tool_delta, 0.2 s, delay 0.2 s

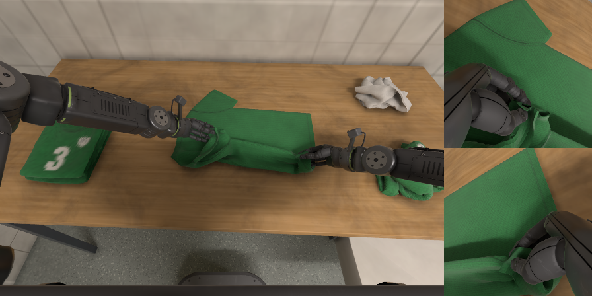R 242 543 351, -90 43 9, 35 58 74, 0, tips 9 40 101, 15 50 105, 3 51 106, -11 45 102, -23 46 92. L -31 529 430, 90 43 -9, 19 -58 -79, 0, tips 12 -39 102, 21 -50 105, 3 -52 106, -11 -44 103, -24 -46 92. Base. Head 0 55. Camera 1395, 0 82 57, 100 0 0

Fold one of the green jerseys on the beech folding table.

R501506502501500511501t508522488i501483493m501489495r500500499l500499500 L498484506500500489500t504478487i496517492m501511495r500500500 B500500500
